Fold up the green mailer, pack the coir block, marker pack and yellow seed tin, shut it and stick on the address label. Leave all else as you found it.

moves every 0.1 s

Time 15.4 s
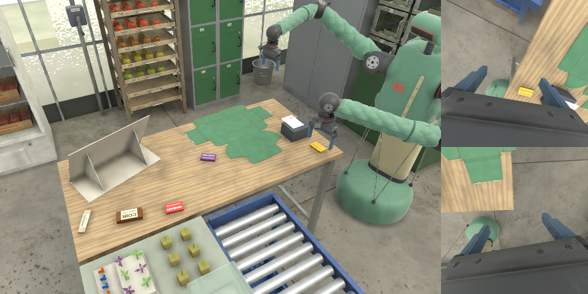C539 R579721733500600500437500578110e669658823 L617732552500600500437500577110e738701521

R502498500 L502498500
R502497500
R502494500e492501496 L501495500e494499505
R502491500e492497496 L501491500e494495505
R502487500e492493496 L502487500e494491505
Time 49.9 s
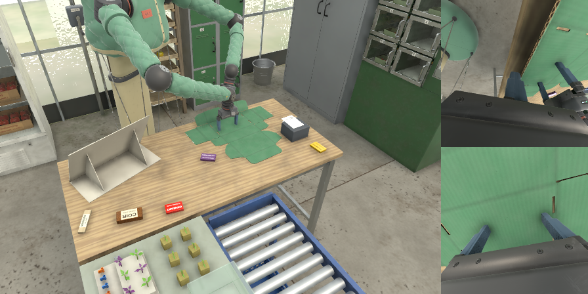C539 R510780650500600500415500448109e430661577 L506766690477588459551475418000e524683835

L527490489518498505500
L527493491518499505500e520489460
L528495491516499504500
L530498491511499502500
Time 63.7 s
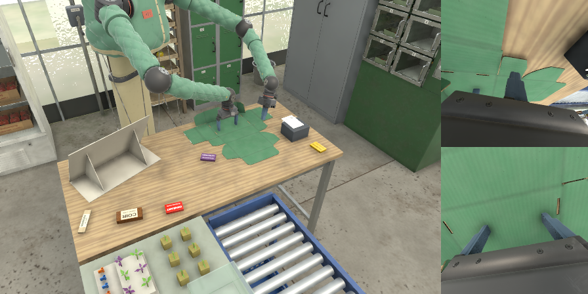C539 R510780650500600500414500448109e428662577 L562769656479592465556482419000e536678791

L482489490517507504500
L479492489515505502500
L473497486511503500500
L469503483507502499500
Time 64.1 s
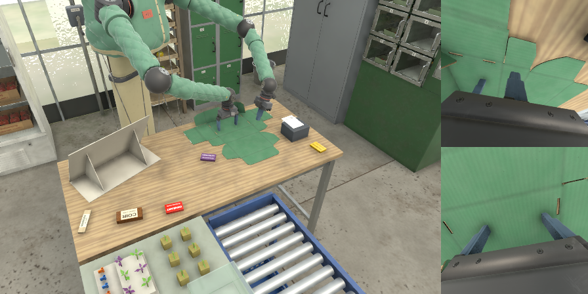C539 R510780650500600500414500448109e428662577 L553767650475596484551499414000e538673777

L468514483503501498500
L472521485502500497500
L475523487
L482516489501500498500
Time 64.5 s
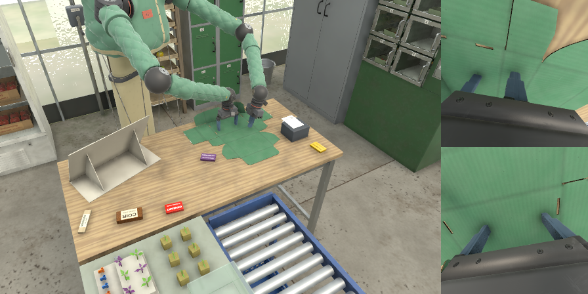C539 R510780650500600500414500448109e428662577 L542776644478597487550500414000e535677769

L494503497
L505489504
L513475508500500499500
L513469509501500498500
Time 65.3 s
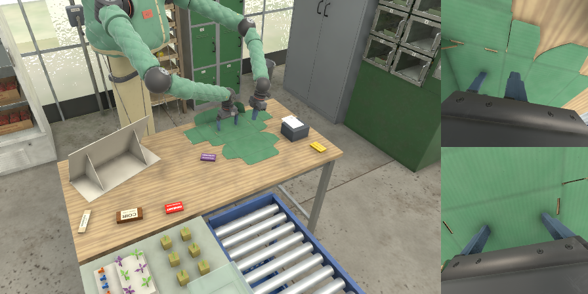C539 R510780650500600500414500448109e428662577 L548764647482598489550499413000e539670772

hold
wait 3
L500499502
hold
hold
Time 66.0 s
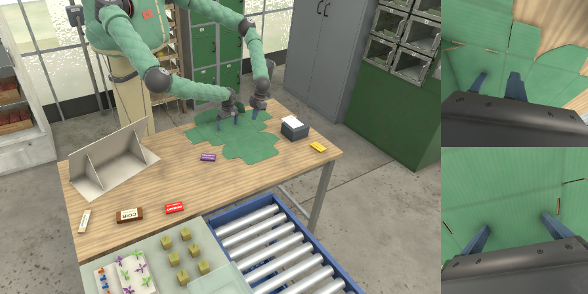C539 R510780650500600500414500448109e428662577 L548764648482598489550499413000e539670773

hold
L510503506501502498500
L522508513503503495500
L537513521504505492500
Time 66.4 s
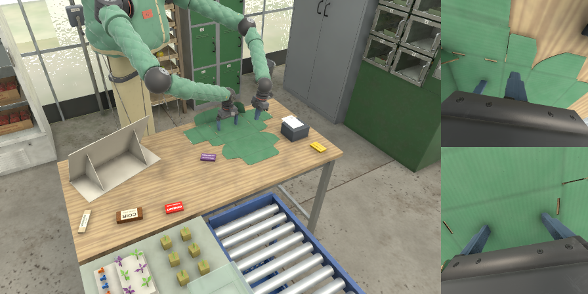C539 R510780650500600500414500448109e428662577 L554766651486599492547500412000e539670773

L546516525505507490500
L544519525505507490500
L536522520505506491500
L518523510503504494500
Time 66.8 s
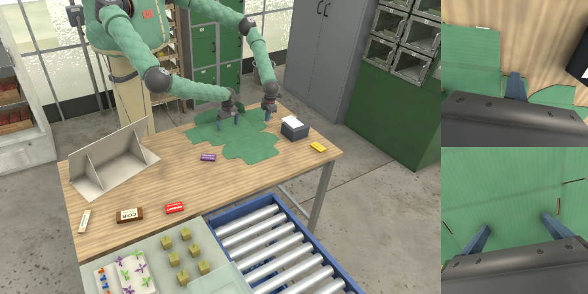C539 R510780650500600500414500448109e428662577 L571775660499600500539500408000e540669773

L502521501
L492514496
L489505495
hold
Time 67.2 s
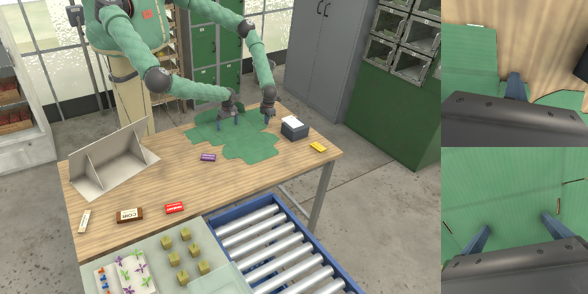C539 R510780650500600500414500448109e428662577 L570780659500600500538500408000e538672770

L494500498499500500500
L495499498493500497500
L495498498487500494500
L495497499481499493500
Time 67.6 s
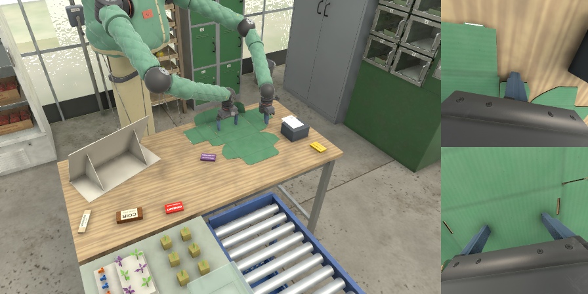C539 R510780650500600500414500449109e428662577 L570780659507599488538486409000e539672776

L494497499477498494500e498510538
L493496499476496500500
L493496498478495508500
L492496497482494516500
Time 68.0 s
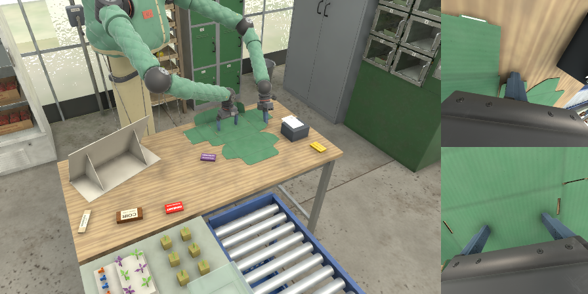C539 R510780650500600500414500449110e428662577 L569779659507591458545460420000e538676793

L492496497485494520500
L492494496488495519500
L492492496492497516500
L491486495499501510500
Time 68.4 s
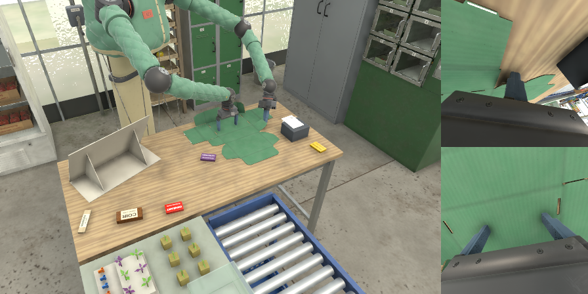C539 R510780650500600500414500449110e428662577 L567776658488583446560463429000e535681798

L489481494508504505500
L483478489518508505500
L478479486525510506500
L474483484524508505500
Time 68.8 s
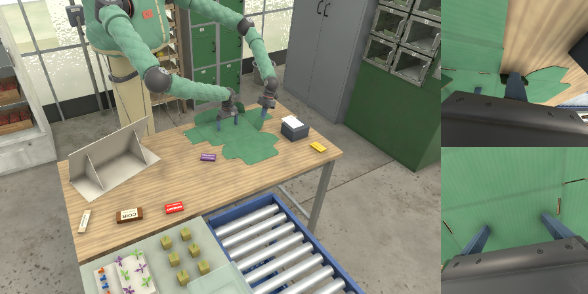C539 R510780650500600500414500449110e428662577 L561769654477593471553487416000e539674787

L472488484520506502500
L469497484512504500500
L468505483505502499500
L470515485502500499500
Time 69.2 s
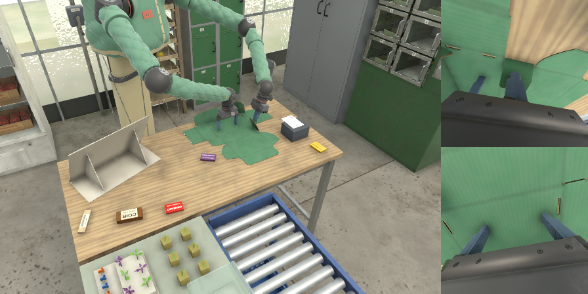C539 R510780650500600500414500449110e428662577 L548769647476596486549500413000e539670772

L475521487501500498500
L478522489501500498500
L482516491501500498500
L494502497
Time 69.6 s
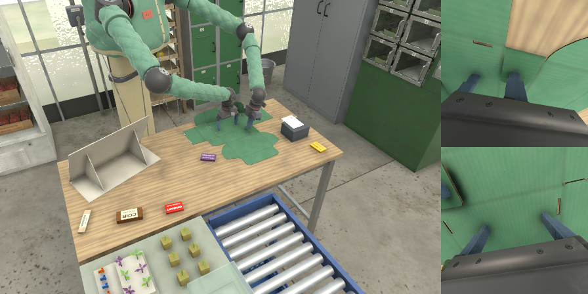C539 R510780650500600500414500449110e428662577 L540777643479597488549500413000e536675766

L506488504
L513475508501500499500
L513470509501500498500e508482502
L512474508501500498500
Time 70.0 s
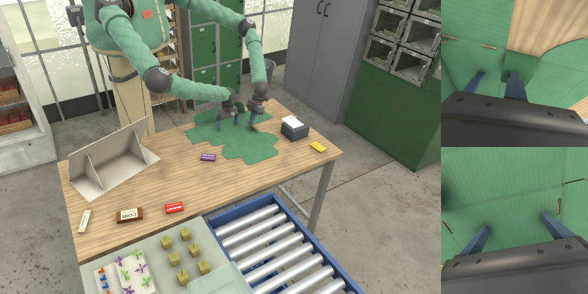C539 R510780650500600500414500449110e428662577 L545767645481598489549500413000e539669769

L511481507501500498500
L506490504
hold
hold
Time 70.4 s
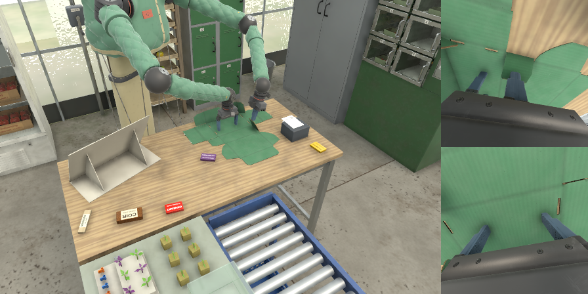C539 R510780650500600500414500449110e428662577 L547764647482598490549500413000e541666770

R497499500 L496496504500507498510
R494485500500498500483e501491497 L492493509500516496519
R484466498500489500500e494477487 L488489514501524494500
R472452496500480499462e485467479 L483487518501530492525
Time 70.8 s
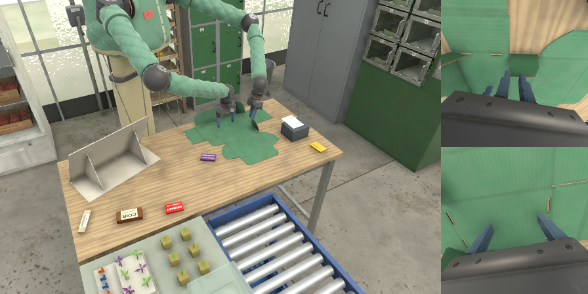C539 R506771649500600500420500440082e426656574 L545762651486599495525498403029e542663772

R460451497500473499500e479466477 L481486518501534491500
R455455498500469498481e476468478 L480488518501536491514
R455471505499467494500e476478482 L481493516501535492500
R458486512499466490485e477488486 L481499514501535494517
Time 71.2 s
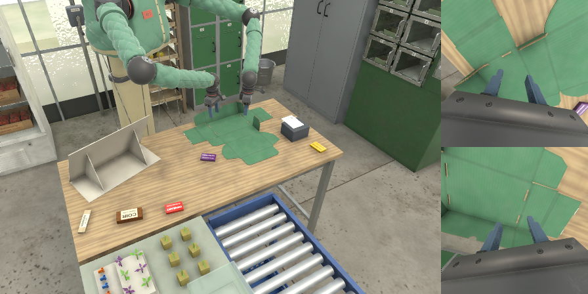C539 R488756650508600500454504411042e415643563 L536758658498600500474499404057e545655775

R458496517499465488500e477495488 L480504512501536496500
R460499518499466488484e478499490 L480508511501535498517
R458500520499465487500e476500490 L478512510501536499500
R459499520499466487486e476499490 L478514509501535500509
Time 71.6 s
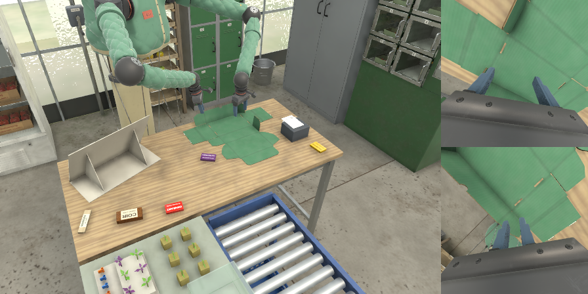C539 R471755657525597507505506400011e404641558 L528762662501600501429502430089e545653775

R458500520499466487500e467509490 L480525508500530500500
R462504519499468487495e462518491 L486536506500521500500
R474522517500475489500e476525498 L492538504500511500500
R490541513501484492500e494529505 L498532502
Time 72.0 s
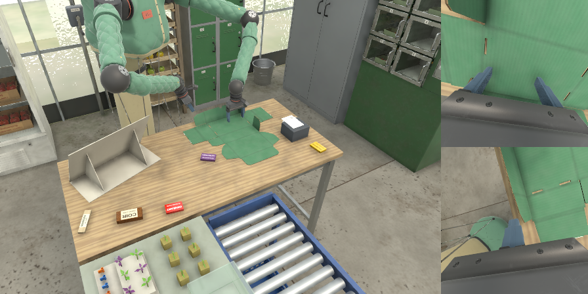C539 R458761664536591519545501411000e390648555 L523776663502600501413502451090e544658772

R506550506501492495500e507530510 L499526504500500500500
R515544496501497497500e510522510 L497520505
R515526481e501505502 L498513505
R513508467499500501500e488493494
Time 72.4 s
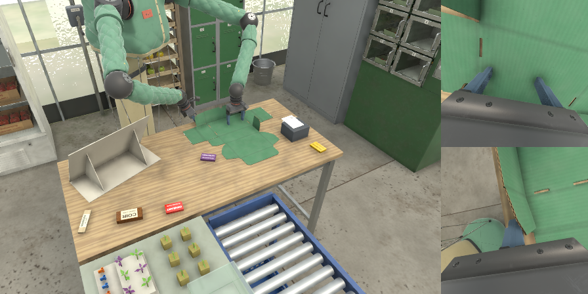C539 R463776659538590522550500413000e391657558 L522780664500600500413500451089e542662772

R518493463498501503500
R525486470498501505500e512476496
R535484482497500505500e524482502
R541489494497500504500e535487507
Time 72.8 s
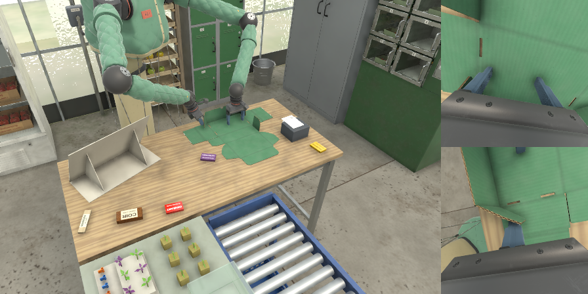C539 R475772648532593519549500413000e392650556 L522780664500600500413500451089e542662772

R542495507498500504500
R539500517498500504500
R531506528
R522510534e538518523
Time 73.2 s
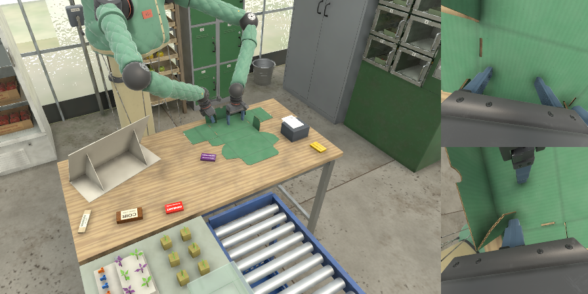C539 R490774656528594517549501413000e410649562 L522780664500600500413500451089e542662772

R511511534e529518520
R502508526
R498500504
R496492481
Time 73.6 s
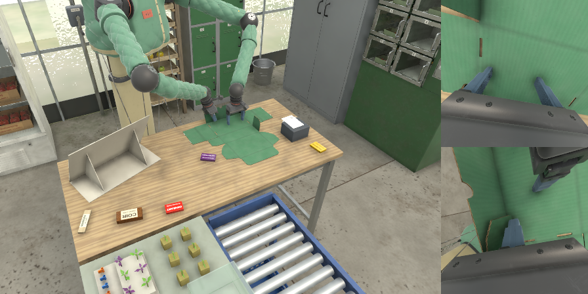C539 R491776662529594516549500413000e417655567 L522780664500600500413500451089e542662772

R484486465
R469486459500500499500e461478476
R458492457499500502500e455483477
R456499454496500507500e455491481
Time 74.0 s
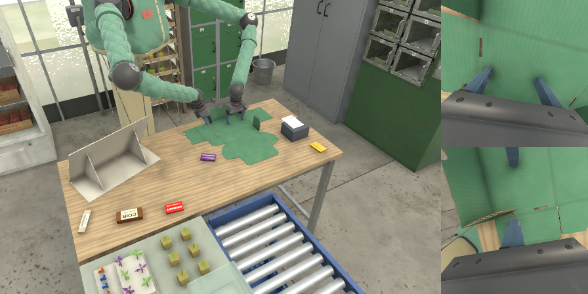C539 R478772645527595516549500413000e401647558 L522780664500600500413500451089e542662772

R468505448493498511500e467495488
R486507441492496514500e488489494
R506507440492494514500e507489500
R520506443492493512500e515497504
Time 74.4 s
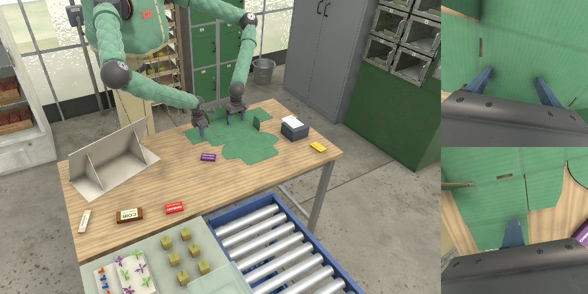C539 R475775620508599506555500416000e392643554 L522780664500600500413500451089e542662772

R521504455493494510500e517500505
R515502468495496507500e517499505
R508500483
R502499496499499501500
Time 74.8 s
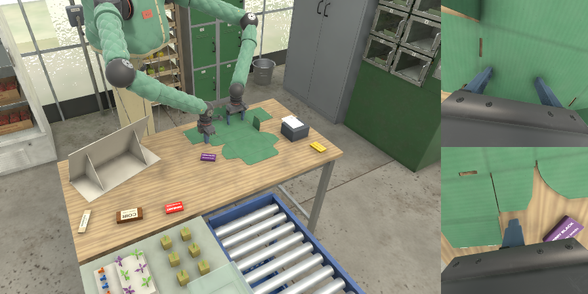C539 R480776608500600501559501419000e396642555 L522780664500600500413500451089e542662772

hold
hold
R500499501
hold
R501499502
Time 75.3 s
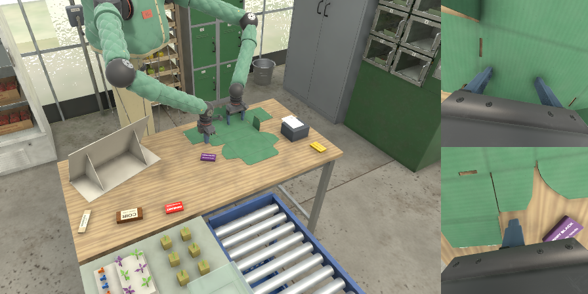C539 R480776608500600501559501419000e396642555 L522780664500600500413500451089e542662772

R502499503
hold
R500499501
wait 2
R501506502499500500500
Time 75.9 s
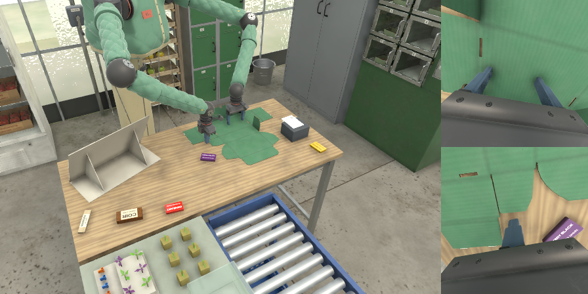C539 R481776609500600501559501419000e397642556 L522780664500600500413500451089e542662772

R504513504 L499512504
R507511506
R509504506
R506500505
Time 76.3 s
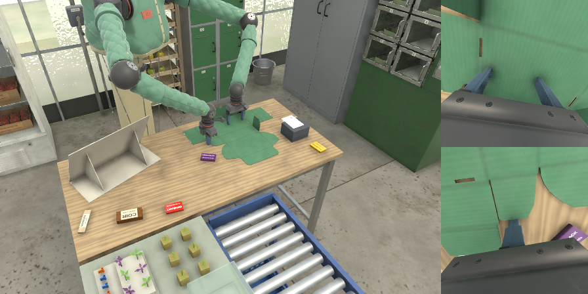C539 R483780610500600500559500419000e400645557 L522780664500600500413500451089e542662772

R504499504499499499500
R504499504494499496500
R503497504488500492500
R504497504483501487500
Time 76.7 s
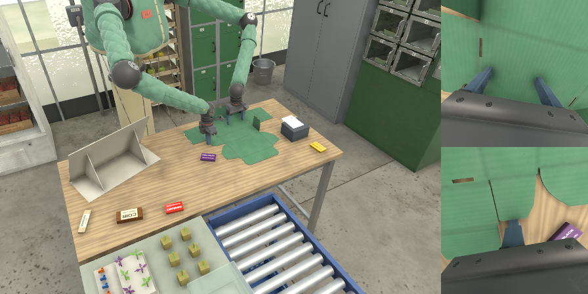C539 R483780610504599490559490420000e402646558 L523779664500600500413500451089e542662772

R504496504483501483500e499511502
R504496505489503479500e488514499
R504495505496506477500
R504494505504507476500
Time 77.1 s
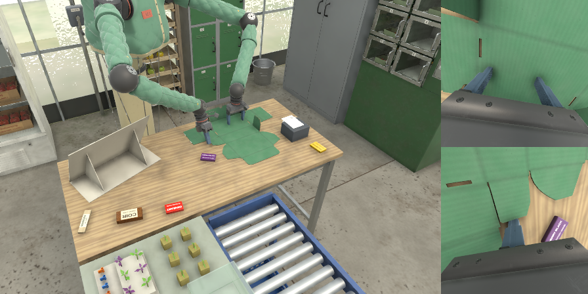C539 R484779610528592472548461421000e396651557 L523779664500600500413500451089e542662772

R505494505509506476500
R505493505510504479500
R505491505510502485500
R507485506509499495500e492492496
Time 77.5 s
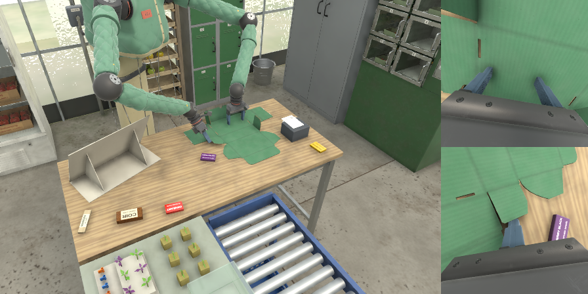C539 R485777611551584481531461413000e380658555 L523779664500600500413500451089e542662772

R509480506508496504500
R513481508510494510500
R514484509514493513500
R517485510515492514500
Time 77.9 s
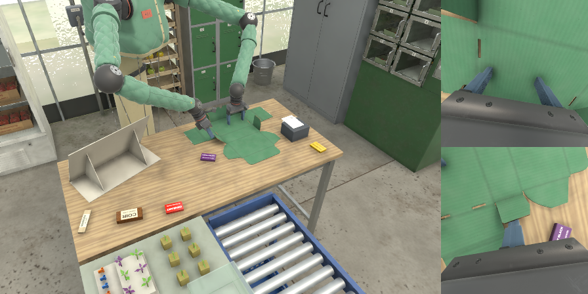C539 R489770614542591498541479411000e386646553 L523780664500600500413500451089e542662772

R521487511512493515500e544472507
R526490515509495514500e546486512
R529498518505497509500e544498515
R531506519502499504500e542506517
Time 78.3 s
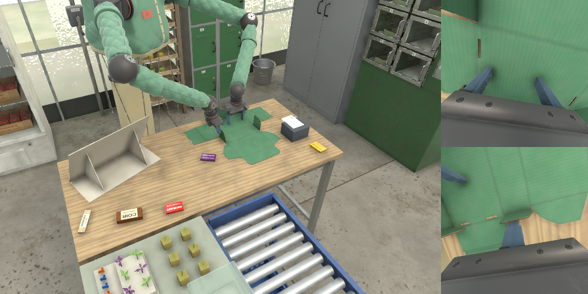C539 R500767619525596513549499413000e402638557 L523780664500600500413500451089e542662772

R527516517500500502500e539515519
R523522515499500502500e536519520
R520521513499500502500e531519519
R515513510499500502500e524513515
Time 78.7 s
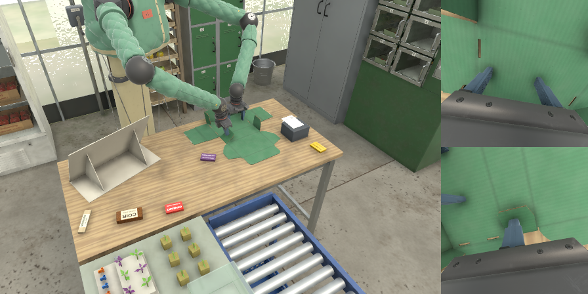C539 R509774625522597513549500413000e416644564 L523780664500600500413500451089e542662772

R502495503e510499505
R490478495498500501500
R481468490498500501500
R479466489499500503526
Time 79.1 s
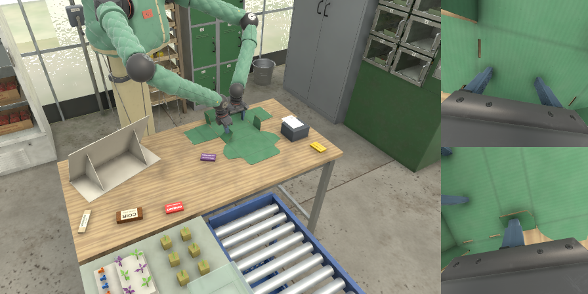C539 R508769624520597511549499413000e414639562 L523780664500600500413500451089e542662772

R484472492499500506500
R491478495499500509540
R494484497499500510540e512487504
R495487497500499509540
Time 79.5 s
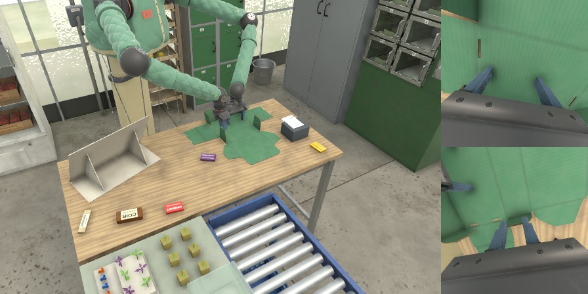C539 R503760621509599509549504413040e412631560 L523780664500600500413500451089e542662772

R494491498501499509540
R492494498501500509540
R492497498501500508530
R493497498502499507500
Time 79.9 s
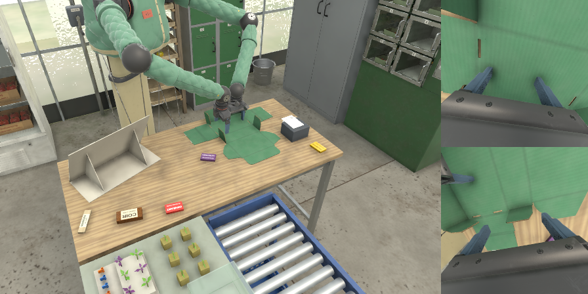C539 R500757620497599511549511413110e414629560 L523780664500600500413500451089e542662772

hold
R499499501500500502500
hold
hold
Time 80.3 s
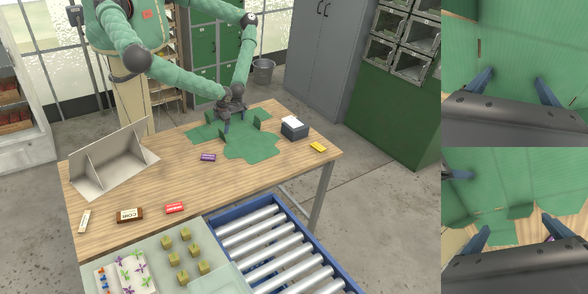C539 R500757620493599512549514414110e414629561 L523780664500600500413500451089e542662772

R500511501500499500500 L498512504
R501523502e513515508
R501531505500499500500
R502526507
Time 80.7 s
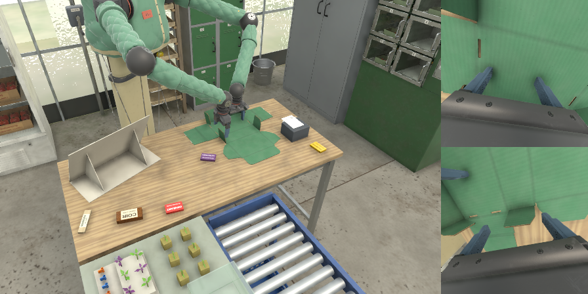C539 R500765620493599512550514414110e417634563 L523780664500600500413500451089e542662772

R496511511500499500500
R493492514 L498511504
R490481516
R488479519
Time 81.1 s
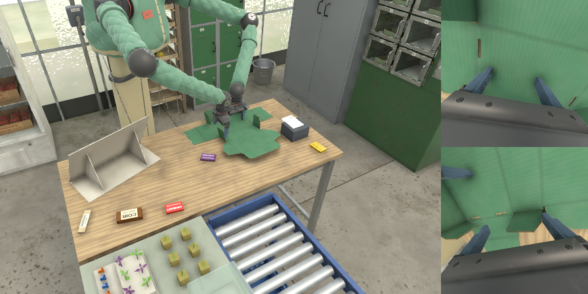C539 R499766624493599512551514415110e418634563 L523780664500600500413500451089e543662772

R486481522501500501500e502492500
R486485525502500502500
R485489527503500502500
R484493528
